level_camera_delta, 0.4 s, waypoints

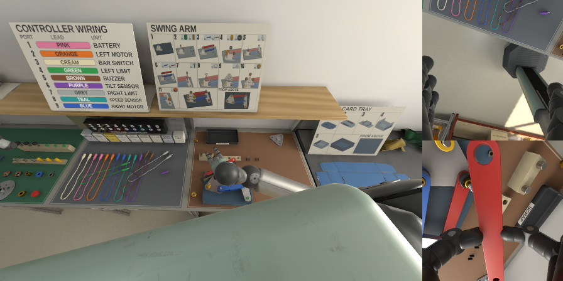R 44 636 271, -2 89 46, -50 -41 76, 17, tips 0 -19 128, 23 89 140, 0 16 131, -23 89 140. L -485 235 133, 0 100 0, 97 0 23, 126, tips 0 76 145, 23 -74 147, 0 -74 147, -23 -74 147. Base. Head -13 56. Camera 1577, 0 83 56, 100 0 0

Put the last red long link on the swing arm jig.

R530526499470528507485t500514493i500500500m500475482r500501499 L500500499500500500500 B500500500 E501500
